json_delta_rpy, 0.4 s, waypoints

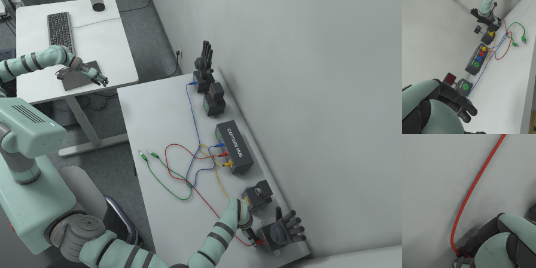R 533 -604 842, -12 -91 -41, 45 32 -84, 6, tips 14 31 104, 18 45 106, 4 54 105. L 484 343 929, 30 -23 -92, -45 82 -35, 24, tips 13 -21 104, 18 -57 105, 3 -58 106. Base. Camera 236 -502 1872, 39 32 -86, 74 -67 8

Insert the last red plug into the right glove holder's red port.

{"right": {"position": {"x": 14.0, "y": -5.7, "z": 0.7}, "rotation": {"roll": -0.1, "pitch": -0.2, "yaw": 0.1}, "grip": 0.00, "thumb": {"thumb_x": 4.0, "thumb_y": 35.5, "thumb_z": -22.5}, "index": {"index_x": -2.4, "index_y": -24.5, "index_z": -15.5}, "middle": {"middle_x": 0.7, "middle_y": -12.5, "middle_z": -5.7}}, "left": {"position": {"x": 0.6, "y": -0.5, "z": -0.2}, "rotation": {"roll": 0.0, "pitch": 0.1, "yaw": 0.0}, "grip": 0.30, "thumb": {"thumb_x": 0.1, "thumb_y": -0.1, "thumb_z": 0.0}, "index": {"index_x": -0.2, "index_y": -0.4, "index_z": 0.4}, "middle": {"middle_x": -0.2, "middle_y": 0.4, "middle_z": 0.2}}}
